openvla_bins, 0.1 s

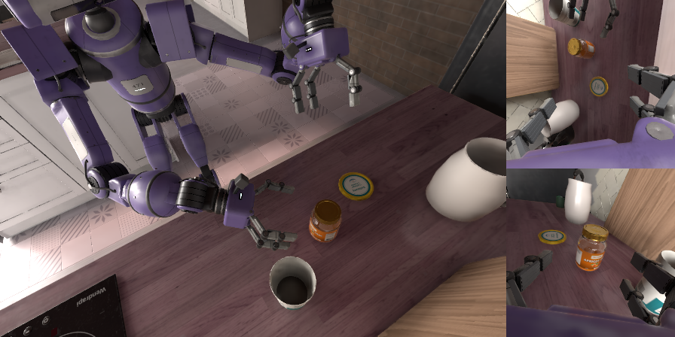R 98 113 596, 98 19 6, -11 78 -61, 128. L 182 -144 582, 21 94 28, -54 -13 83, 128. Camera 616, -11 -63 -77

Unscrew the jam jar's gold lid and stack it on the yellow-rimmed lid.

134 130 129 128 128 128 203 128 128 128 132 146 134 255
